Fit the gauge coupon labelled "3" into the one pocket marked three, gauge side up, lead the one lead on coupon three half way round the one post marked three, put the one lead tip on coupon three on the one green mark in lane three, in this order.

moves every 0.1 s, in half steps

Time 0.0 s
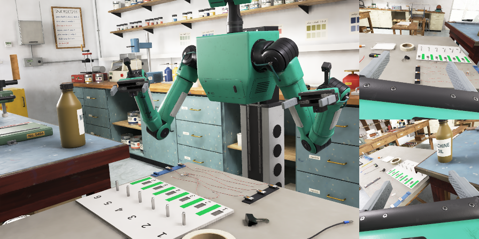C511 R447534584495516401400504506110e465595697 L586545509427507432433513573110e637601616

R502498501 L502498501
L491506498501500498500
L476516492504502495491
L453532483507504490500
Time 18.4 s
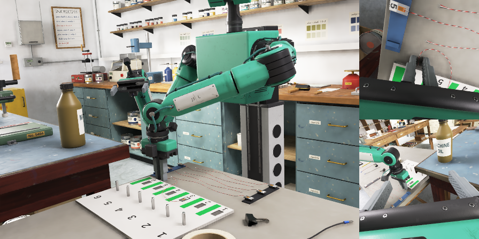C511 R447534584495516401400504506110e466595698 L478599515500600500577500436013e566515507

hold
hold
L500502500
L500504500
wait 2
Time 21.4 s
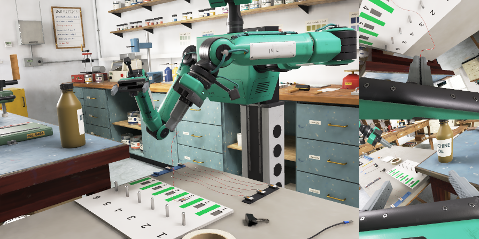C511 R447534584495516401400504506110e465596697 L487546459440579486472463411001e608504503

L418518429467546500508
L425538444470536497500
L435546457475526496500
L445558467478516496500
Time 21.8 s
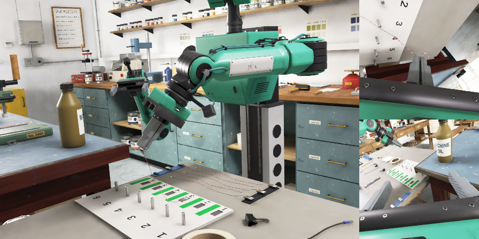C511 R447534583495516401400504506110e465596697 L471554446438577485452448430002e588509503

L452566474481510496500e424530511
L460560483485506496500e434526511
L470544490490504497500e447522511
L486524499494502498500
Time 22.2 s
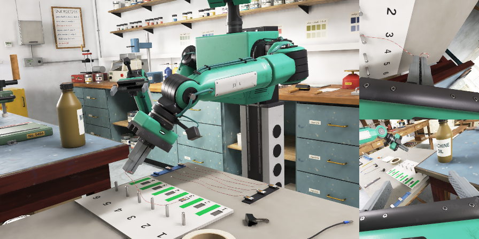C511 R447534583495516401400504506110e465596697 L464566442439577481447443437002e576514504

L498506503
hold
hold
L499502502505488504500
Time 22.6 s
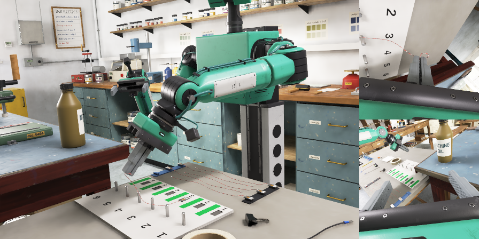C511 R447534583495516401400504506110e465596697 L464566442439577480448443437002e575515505

L500504500511472508500
L502506497518454513500
L502506497522440517500
L502506497526432519500e497486500
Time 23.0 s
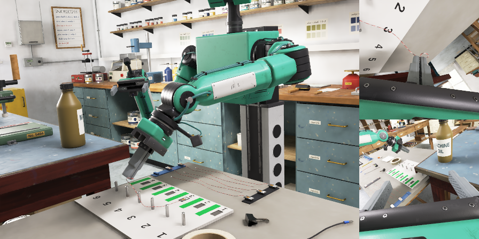C511 R447534583495516401400504506110e465595697 L464569441441574469481450416002e577514504

L501506496526432519500
L499506494526432519500
L498510496526430519500
L498512496527430520500e466492509
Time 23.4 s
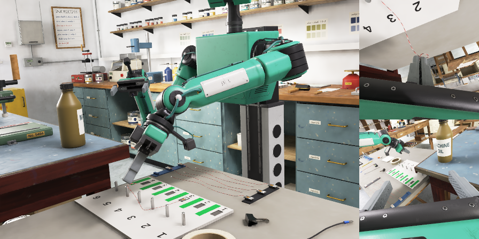C511 R447534583495516401400504506110e465596697 L463571439449574455532468411002e574512505

L498514496529432522500
L499514494532434521500
L498520496534436521500
L496520495537438520500
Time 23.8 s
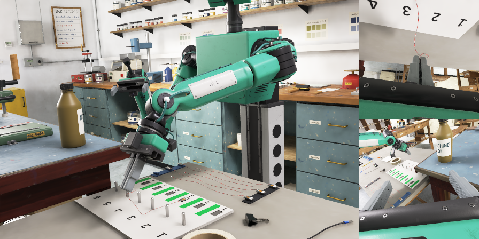C511 R447534583495516401400504506110e466595698 L463575437460578452574497433002e567513507

L496520495537438520500
L496520495536438522500
L496518495534442521500
L498516496528452516500
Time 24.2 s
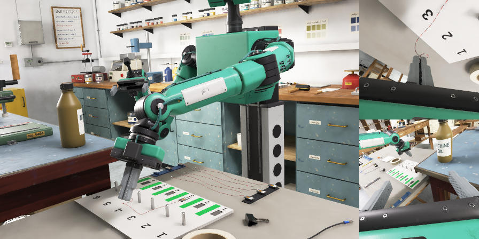C511 R447534583495516401400504506110e466595698 L462580435467585459594523473002e557518511

L500510497519466512500
L502504501510482507500
hold
hold
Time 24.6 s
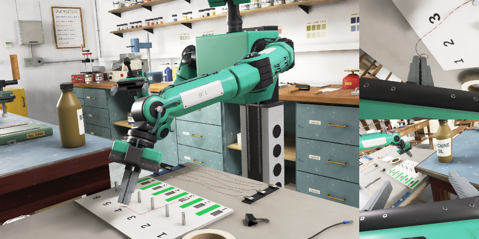C511 R447534583495516401400504506110e466595698 L462582435468587461595528486002e553519513

L503496502
hold
hold
L503496502
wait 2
L502496504
hold
L500500510498508496500
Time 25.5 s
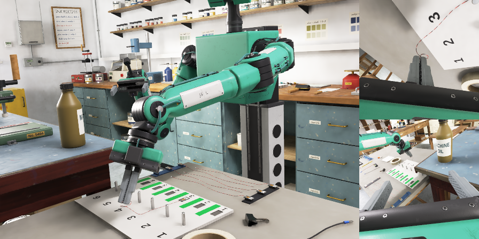C511 R447534583495516401400504506110e466595698 L462582435468587461595528485002e553519513

L496506519494520491500e489498504
L492516534490538483500
L490522547487554478500
L492524551488564473500
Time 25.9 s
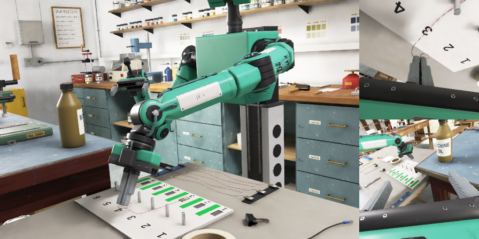C511 R447534584495516401400504506110e465596697 L460586442469588464588513454002e554519512

L497518545490568470500
L499512542494570468500
L503508540497570468500
L507504538498568469500e469502514
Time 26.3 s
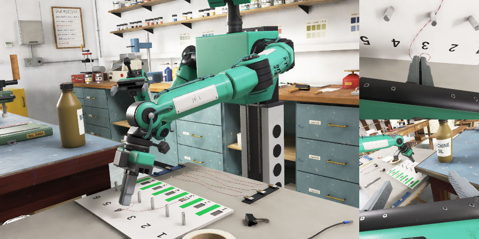C511 R447534583495516401400504506110e465596697 L459589450474593475554493416002e552521513

L510502537498568469500e468496516
L514500535497570470500
L516502535496572475500
L522502531496572479500
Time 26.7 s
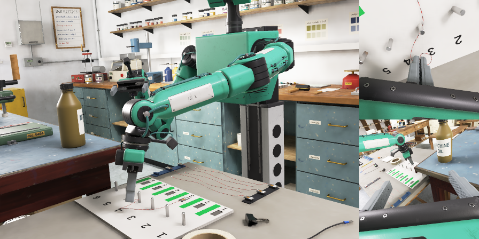C511 R447534584495516401400504506110e465595697 L462590457483597484503484401002e550520514

L527502528498574483500
L530500527498574486500e523496490
L533500530498574486500e524494488
L531496528498576486500e522496491
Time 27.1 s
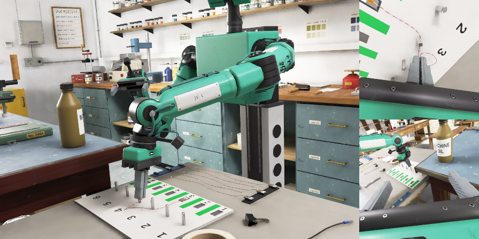C511 R447534584495516401400504506110e465596697 L468590463486599490449484415002e557518511

L532498527498576486500e520500493
L531500528498574486500e513500492
L531500528498574486500e516498495
L531500526498574486500e514498495
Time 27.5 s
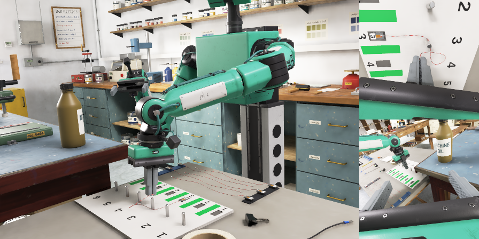C511 R447534583495516401400504506110e465596697 L474591468492599494411490456002e562517508

L530498523498574489500e516496495
L530502523500576490500e516500495
L531500518502576494500e522500494
L531502518502576494500
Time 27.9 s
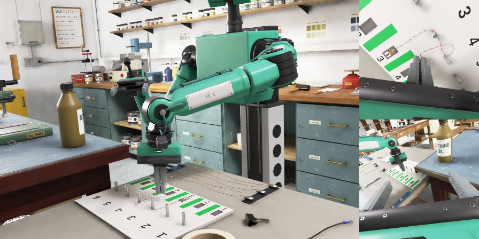C511 R447534584495516401400504506110e466595698 L481591472496600497401496511002e568516506

L532502517502576494500
L531504518504576495500
L532502517504574495500
L530502517502566497500e516498495
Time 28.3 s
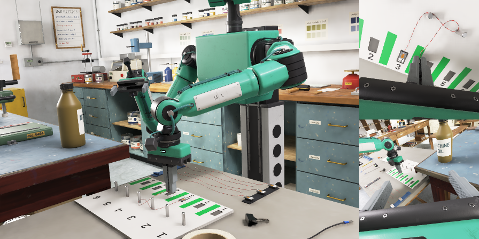C511 R447534583495516401400504506110e466595698 L487593475499600500421499562002e574517505

L525502514501552498500
L514500511501532498500
L508498506501514498500
L502496504
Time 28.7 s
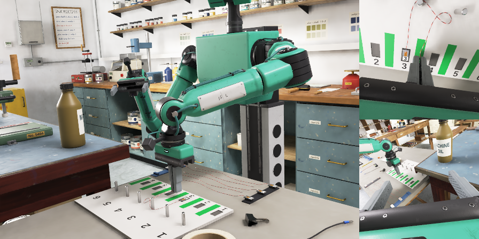C511 R447534583495516401400504506110e465595697 L490593477500600501435499576002e577517504

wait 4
L499498502
hold
hold
hold
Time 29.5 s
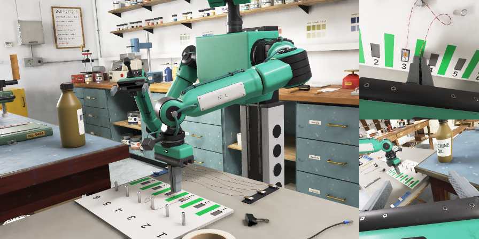C511 R447534583495516401400504506110e465595697 L490593477500600501435499576002e577517504

L502502504
L505508504
L505512504
L505512504
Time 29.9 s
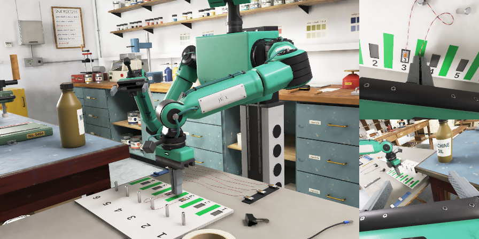C511 R447534583495516401400504506110e465595697 L490595477500600501435499576002e577517504

L505510504
L505510504498500499510
L504506505498500499506
L502500504
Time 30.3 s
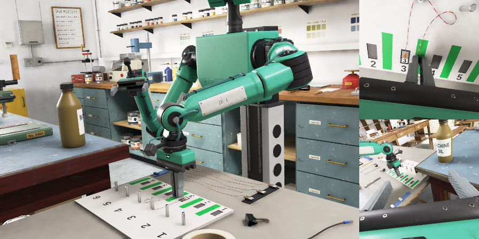C511 R447534584495516401400504506110e465595697 L491597477500600500435500576006e577518504

hold
hold
hold
hold
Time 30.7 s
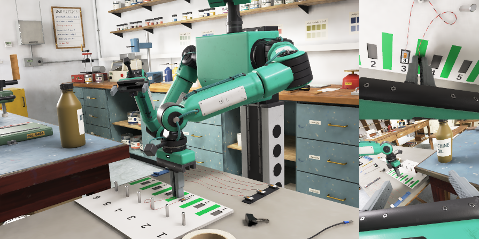C511 R447534584495516401400504506110e465595697 L491597477500600500435500576006e577518504

hold
hold
L502500501500500500505
hold
L500498503
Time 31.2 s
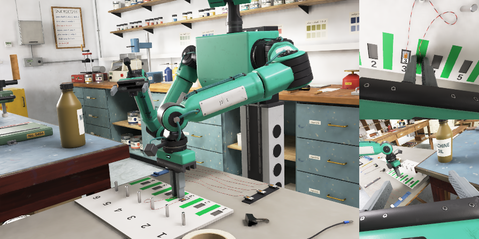C511 R447534584495516401400504506110e465595697 L491597477500600500435500576011e578518504

hold
L500496503
L500484503
L500468503
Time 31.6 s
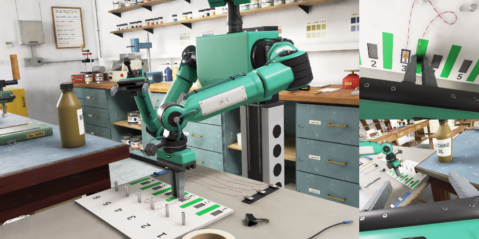C511 R447534583495516401400504506110e465595697 L491596477500600500435500576011e578518504

L505454506498500503503
L510446513494500505513e526470495
Re501500498 L518446516479500514500
L524450521465500526510
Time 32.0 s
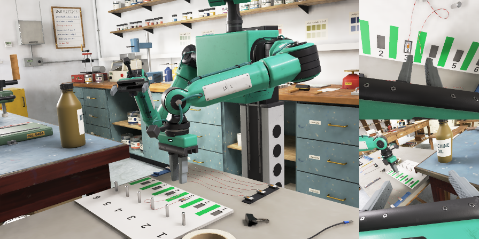C511 R447534583495516401400504506110e466595698 L493586479495600493435502576024e585512503

L532454527458500533500
L534450528456500535511
L534454531458502536500
L533454532458502536505
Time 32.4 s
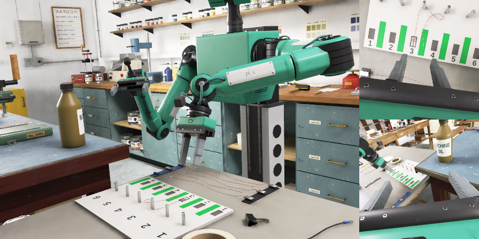C511 R447534584495516401400504506110e466595697 L500576484470588463434509574045e608510503

L528458529462500531500
L520466523470500523500
L512482514483500512500
L504492505494500505500
